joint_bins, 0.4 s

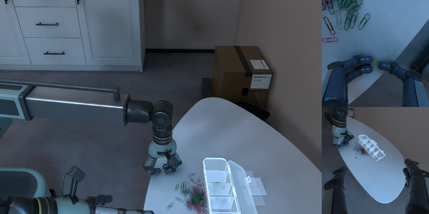R joints 20 102 47 47 -64 4, 662 -220 647, 75 43 -50, 65 -63 43, 126, tips 0 -75 146, 12 74 147, -12 74 147. L joints -7 89 270 0 -89 27, 734 82 419, 0 0 -100, -94 -33 0, 10, tips 0 14 129, 12 -13 130, -12 -13 130. Torso joints 160. Camera 743 -559 1144, -2 81 -58, 100 2 0

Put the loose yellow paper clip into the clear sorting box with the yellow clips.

128 128 128 128 128 128 255 128 128 128 128 128 128 128 128 128 128 128 128 128 128 128 1 128 126 128 128 132 128 128 132 128 128
